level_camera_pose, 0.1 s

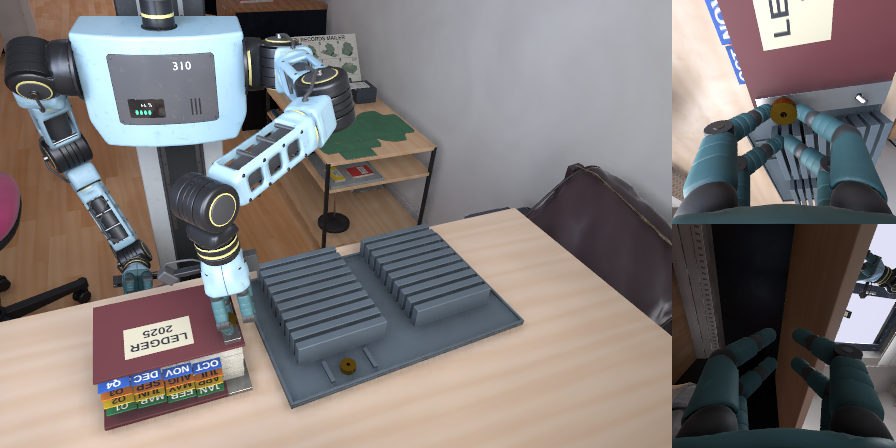R -386 816 772, 38 -13 -91, 8 -98 18, 16, tips 19 -16 131, 19 17 131, -19 16 131, -19 -16 131. L -118 581 537, 14 99 3, -22 0 98, 19, tips 19 17 131, 19 -18 131, -19 -6 127, -19 6 127. Base. Camera 1438, 4 59 81, 100 -6 0
R403704443538487409508402518016t500500500i500500500m500500500r500500500 L471645384514599503478500598019t500500500i500500500m500500500r500500500 B500500500

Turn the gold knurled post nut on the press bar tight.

R403704443538487409508402518017 L470645382513599495536500593004t500486495i500521491m500509496r500491496
